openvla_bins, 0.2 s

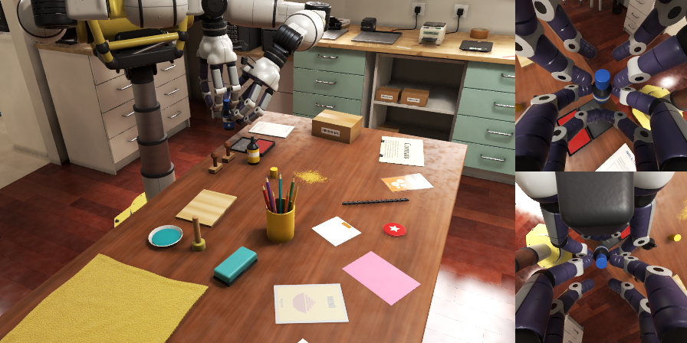R -133 -249 1544, 3 86 50, 46 43 -77, 34, tips 29 -30 235, 29 30 235, -29 28 234, -29 -28 234. L -82 -202 1598, -57 82 8, -50 -42 76, 35, tips 29 31 234, 29 -29 234, -29 -10 227, -29 10 227. Camera 739, -3 -87 -50

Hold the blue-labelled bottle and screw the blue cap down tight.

130 130 125 127 99 111 45 128 128 129 128 128 128 128 128 128 128 128 128 128 128 128 128 128 128 25 128 128 128 128 128 128 128 128 128 128 128 128
